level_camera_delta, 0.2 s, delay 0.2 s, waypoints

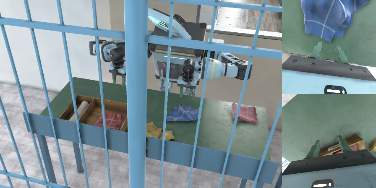R -137 1031 1587, 0 100 -1, 86 -1 -51, 58. L 282 1078 1517, 0 100 0, -96 0 28, 45. Base. Camera 1170, 0 58 82, 100 0 0

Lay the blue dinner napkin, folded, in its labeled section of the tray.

R500500500 L479500502500500500500 B496520500
